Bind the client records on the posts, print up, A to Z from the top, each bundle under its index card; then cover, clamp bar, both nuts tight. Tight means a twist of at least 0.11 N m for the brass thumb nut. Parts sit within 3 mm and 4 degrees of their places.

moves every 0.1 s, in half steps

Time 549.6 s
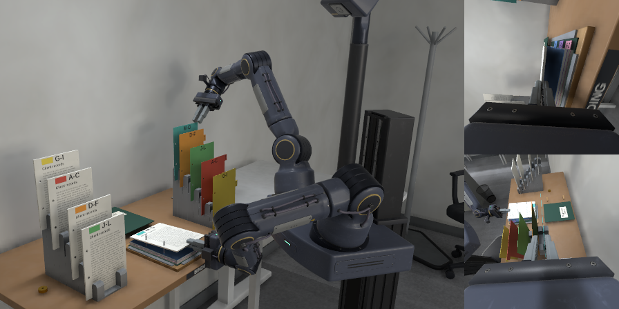C515 R467591700462571440417503556014e523530667 L471670593417506555505600497003e508614504

R503522500 L501514498
R503510500
hold
hold
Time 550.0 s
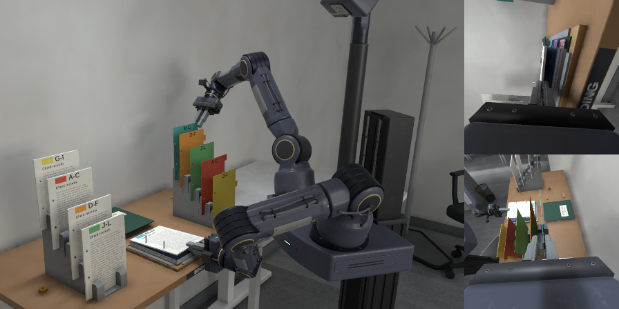C515 R467595700462571440417503556014e522531668 L471672593417506555505600497003e508615504

R504498498500500500486 L503498500502500501514
L503498500500500503506
hold
hold
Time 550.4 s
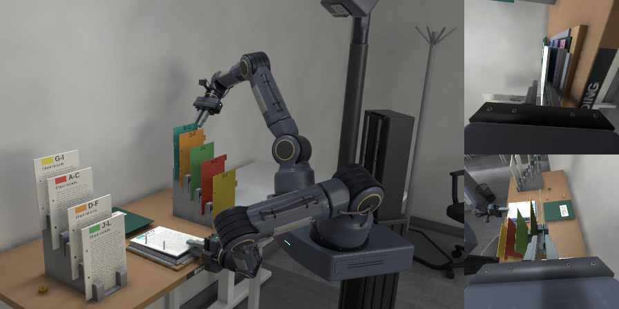C515 R467595700462571440417503556011e522531668 L471672593417505555504600497009e508615505

R501498498
hold
R503496500 L504498498
R504482498 L512498497
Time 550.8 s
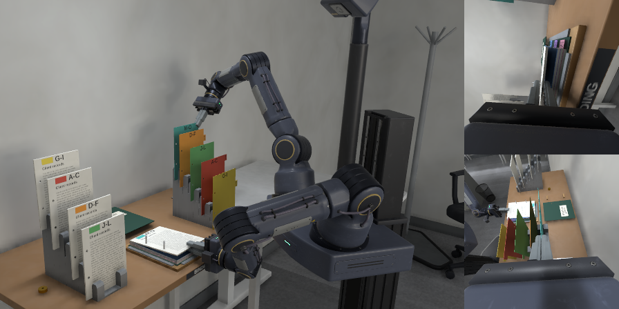C515 R467595701462571440417503556000e522531668 L471672592417505555504600497009e508616505

R501464496 L522496496
R493452483 L535494496
R480448466 L539490493503500502500
R464466440 L529476491511500513500
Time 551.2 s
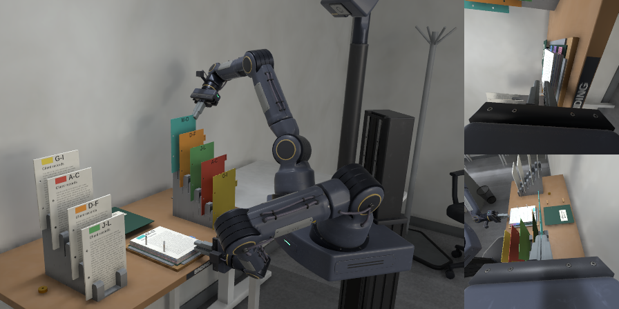C515 R464585696462571441417503556000e525528665 L478671592417503555503600499009e509617504

R451486424 L514460490515500523510
R444496413 L504450491519500528500
R445498412 L500446490521500530500
R449498410 L498448486520500531500
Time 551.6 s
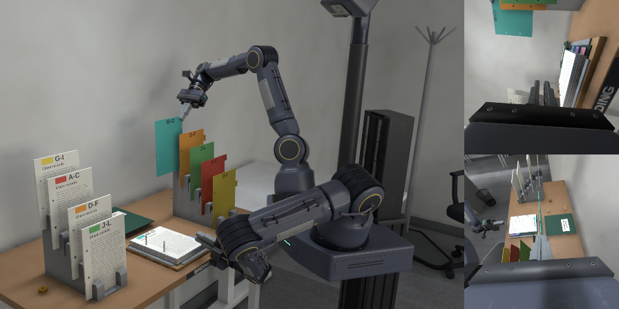C515 R452585677462571440417503556000e528524660 L478660590419478554482598512009e510620503

R457498405 L497448480520500531500
R476496399 L493448475519500528500
R496496399 L488450472519502528500
R513496399 L484448467521502530500
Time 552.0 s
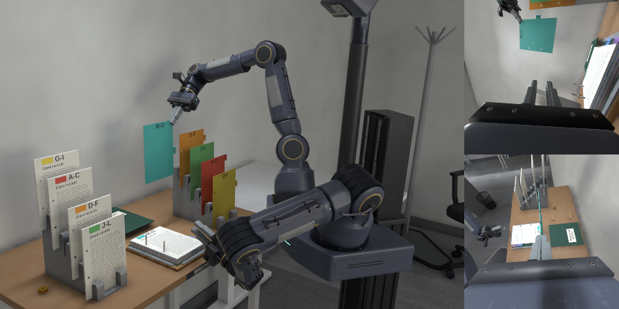C515 R447585655462571440417503556000e534520656 L476650584427454550462589526019e511621501

R523498399 L481450462519500528500
R528498399498500499500 L477450459519500528500
R525502400496500495500 L477452459519500528500
R517510407490500486500 L483462466515500523500
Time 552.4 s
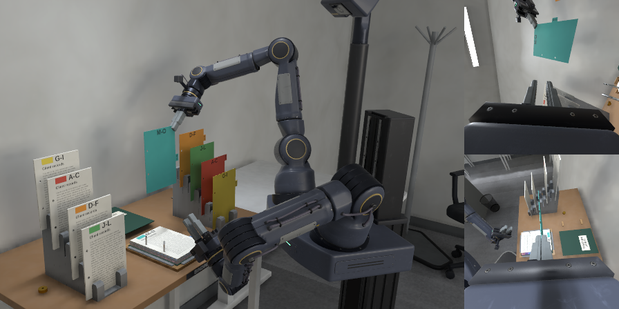C515 R452586634464571439418506556000e546518656 L471639576438433542445575537019e512620499

R507516414482500477500 L489472475511500515500
R498520434478500472500 L495486487
R493520448479498470500
R492518460479498470500 L503498500502498501500
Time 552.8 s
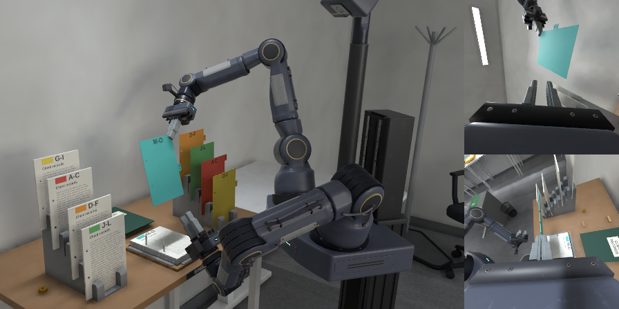C515 R451590621479567429421531553000e537519654 L470637573441429540442571540019e512620498

R490520463479500470500
R488520465479500470500
R488520465479500470500
R488518465479500470500e434526482
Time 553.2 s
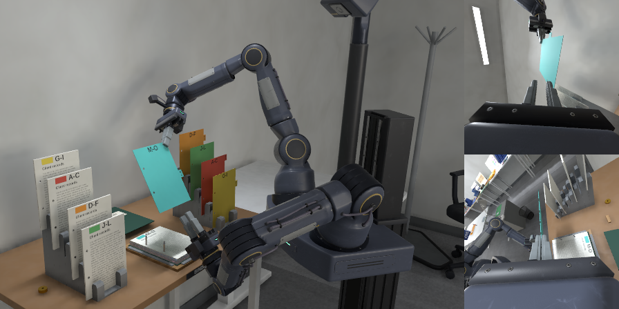C515 R448595613494558419432556546000e523523651 L470637573441429539441570540019e512621499

R488518465480500473500
R491514471483500478500
R496508482489500485500
R500502490493500493500
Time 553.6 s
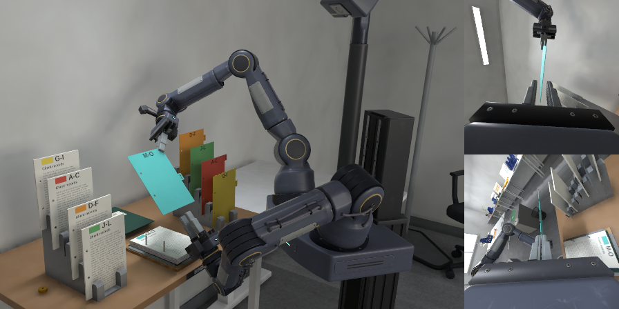C515 R446598608502550413441570539000e512528649 L470637573441429539441570540019e512621499

hold
hold
L495492504
L489482509
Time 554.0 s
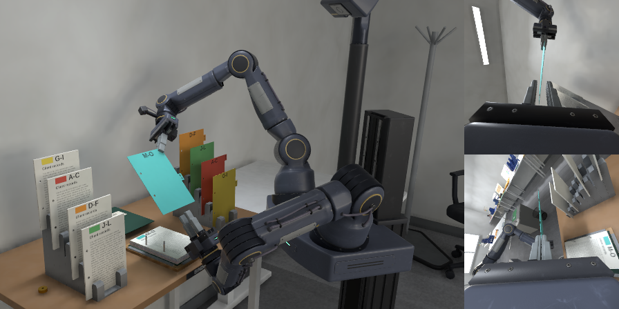C515 R446598608502549413441571539000e512529649 L469636574441429539441570540019e512620499

L482474512497500500500
L478470514
L482474512
L489480509
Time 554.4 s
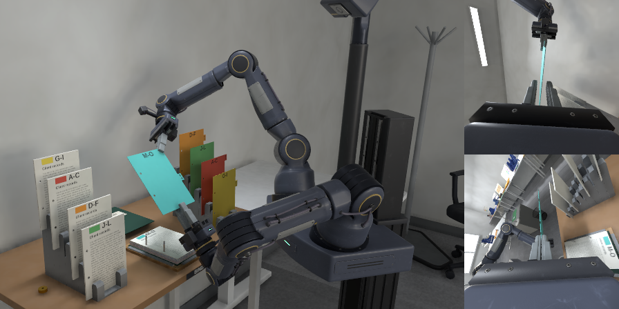C515 R446598608502549413441571539000e512529649 L465631577442429540441571539019e510616500

hold
hold
L503498500500500500482
hold
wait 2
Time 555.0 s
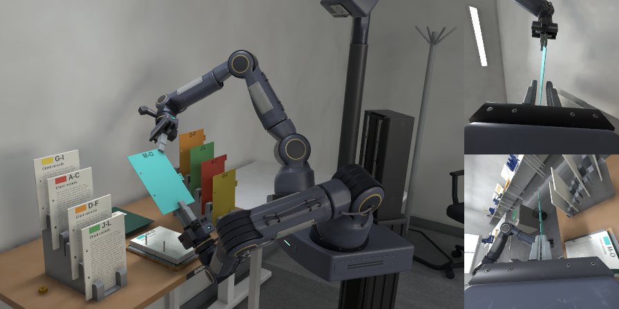C515 R446598608502549413441571539000e512529649 L464630577441429540441571539019e510616500

hold
hold
R503498500501500498514
hold
